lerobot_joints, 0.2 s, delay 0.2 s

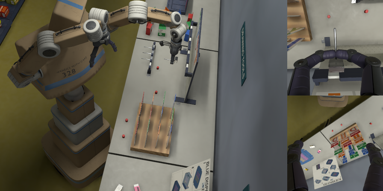R joints 156 -18 -124 50 62 107 -152, 253 49 538, 9 0 -100, 0 100 0, 126, tips 0 -74 146, 0 74 147. L joints 140 -3 127 100 48 44 119, 369 456 297, -1 0 -100, -59 81 1, 0, tips 0 8 130, 0 -6 131. Torso joints 578. Base. Camera 1072 -618 1729, -37 45 -82, 70 71 7
{"right_j1.pos": 155.8, "right_j2.pos": -18.5, "right_j3.pos": -123.8, "right_j4.pos": 49.9, "right_j5.pos": 62.2, "right_j6.pos": 107.4, "right_j7.pos": -152.1, "right_grip.pos": 100, "right_thumb_x.pos": 0.0, "right_thumb_y.pos": -74.4, "right_thumb_z.pos": 146.1, "right_index_x.pos": 0.0, "right_index_y.pos": 73.6, "right_index_z.pos": 146.7, "left_j1.pos": 140.0, "left_j2.pos": -3.0, "left_j3.pos": 127.3, "left_j4.pos": 99.5, "left_j5.pos": 47.8, "left_j6.pos": 43.8, "left_j7.pos": 119.3, "left_grip.pos": 0, "left_thumb_x.pos": 0.0, "left_thumb_y.pos": 8.3, "left_thumb_z.pos": 130.0, "left_index_x.pos": 0.0, "left_index_y.pos": -5.5, "left_index_z.pos": 131.0, "t1.pos": 577.6, "forward.pos": 0.0, "left.pos": 0.0, "turn_left.pos": 0.0}

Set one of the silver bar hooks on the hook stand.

{"right_j1.pos": 155.8, "right_j2.pos": -18.4, "right_j3.pos": -123.7, "right_j4.pos": 50.0, "right_j5.pos": 62.2, "right_j6.pos": 107.4, "right_j7.pos": -152.1, "right_grip.pos": 100, "right_thumb_x.pos": 0.0, "right_thumb_y.pos": -74.4, "right_thumb_z.pos": 146.1, "right_index_x.pos": 0.0, "right_index_y.pos": 73.6, "right_index_z.pos": 146.8, "left_j1.pos": 140.5, "left_j2.pos": -2.2, "left_j3.pos": 128.4, "left_j4.pos": 96.8, "left_j5.pos": 48.1, "left_j6.pos": 45.6, "left_j7.pos": 121.3, "left_grip.pos": 0, "left_thumb_x.pos": 0.0, "left_thumb_y.pos": -6.7, "left_thumb_z.pos": 119.1, "left_index_x.pos": 0.0, "left_index_y.pos": 17.5, "left_index_z.pos": 112.0, "t1.pos": 577.5, "forward.pos": 0.0, "left.pos": 0.2, "turn_left.pos": 0.0}
